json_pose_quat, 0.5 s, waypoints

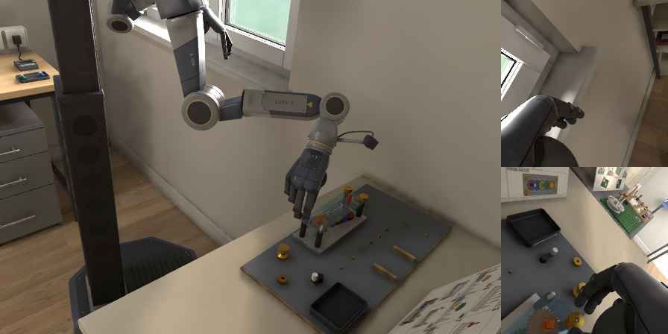R 307 -524 98, -1 0 -100, -80 -60 0, 23, tips 15 28 124, 24 66 125, 6 66 125, -10 40 66, -22 39 59. L 315 178 253, -16 6 -98, -92 34 17, 96, tips 15 12 123, 21 -106 124, 4 -106 125, -13 -107 122, -28 -104 102. Base. Camera -163 -1142 671, 39 76 -53, 91 -41 8
{"right": {"position": [0.307, -0.524, 0.098], "rotation": [0.001, 0.895, -0.445, -0.002], "gripper": 0.023, "thumb": [0.015, 0.028, 0.124], "index": [0.024, 0.066, 0.125], "middle": [0.006, 0.066, 0.125], "ring": [-0.010, 0.040, 0.066], "little": [-0.022, 0.039, 0.059]}, "left": {"position": [0.315, 0.178, 0.253], "rotation": [0.051, 0.571, -0.816, -0.071], "gripper": 0.096, "thumb": [0.015, 0.012, 0.123], "index": [0.021, -0.106, 0.124], "middle": [0.004, -0.106, 0.125], "ring": [-0.013, -0.107, 0.122], "little": [-0.028, -0.104, 0.102]}, "base": [0.000, 0.000, 0.000]}

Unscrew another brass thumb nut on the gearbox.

{"right": {"position": [0.307, -0.523, 0.089], "rotation": [0.001, 0.898, -0.439, -0.003], "gripper": 0.019, "index": [0.024, 0.061, 0.126], "middle": [0.006, 0.060, 0.126], "little": [-0.021, 0.039, 0.060]}, "left": {"position": [0.314, 0.178, 0.253]}}
